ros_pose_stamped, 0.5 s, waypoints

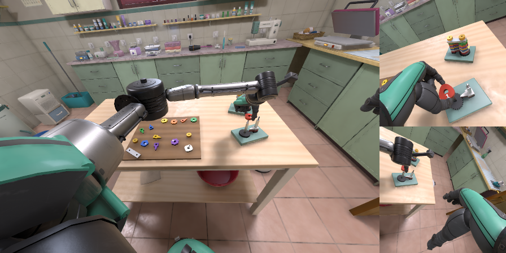R 417 -107 1144, 0 0 -100, 100 0 0, 96, tips 15 -12 123, 21 106 124, 4 106 125, -13 107 122, -28 104 102. L 649 111 942, 20 -17 -97, -65 -76 0, 23, tips 15 -19 125, 15 -69 126, 7 -44 67, -10 -42 60, -22 -40 54. Base. Head 34 34. Camera 133 50 1292, 60 46 -65, 56 -83 -8
right_pose: {position: {x: 0.4168, y: -0.1069, z: 1.1438}, orientation: {x: -0.707, y: -0.707, z: -0.001, w: 0.000}}
right_gripper: {position: 0.0960}
right_thumb: {thumb_x: 0.0150, thumb_y: -0.0120, thumb_z: 0.1231}
right_index: {index_x: 0.0211, index_y: 0.1057, index_z: 0.1242}
right_middle: {middle_x: 0.0040, middle_y: 0.1063, middle_z: 0.1253}
right_ring: {ring_x: -0.0125, ring_y: 0.1067, ring_z: 0.1216}
right_little: {little_x: -0.0281, little_y: 0.1044, little_z: 0.1022}
left_pose: {position: {x: 0.6486, y: 0.1107, z: 0.9424}, orientation: {x: 0.930, y: -0.345, z: 0.123, w: 0.044}}
left_gripper: {position: 0.0225}
left_thumb: {thumb_x: 0.0154, thumb_y: -0.0188, thumb_z: 0.1246}
left_index: {index_x: 0.0146, index_y: -0.0688, index_z: 0.1259}
left_middle: {middle_x: 0.0066, middle_y: -0.0439, middle_z: 0.0670}
left_ring: {ring_x: -0.0103, ring_y: -0.0417, ring_z: 0.0596}
left_little: {little_x: -0.0217, little_y: -0.0404, little_z: 0.0542}
base: {forward: 0.0000, left: 0.0000, turn_left: 0.000}
head: {pan: 0.597, tilt: 0.601}

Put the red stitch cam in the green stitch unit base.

right_pose: {position: {x: 0.4169, y: -0.1071, z: 1.1437}, orientation: {x: -0.707, y: -0.707, z: 0.000, w: 0.000}}
right_thumb: {thumb_x: 0.0149, thumb_y: -0.0120, thumb_z: 0.1231}
left_pose: {position: {x: 0.6493, y: 0.1103, z: 0.9041}, orientation: {x: 0.927, y: -0.351, z: 0.123, w: 0.045}}
left_gripper: {position: 0.0077}
left_thumb: {thumb_x: 0.0155, thumb_y: -0.0248, thumb_z: 0.1237}
left_index: {index_x: 0.0153, index_y: -0.0625, index_z: 0.1248}
left_middle: {middle_x: 0.0065, middle_y: -0.0441, middle_z: 0.0674}
left_ring: {ring_x: -0.0104, ring_y: -0.0417, ring_z: 0.0597}
left_little: {little_x: -0.0213, little_y: -0.0404, little_z: 0.0545}
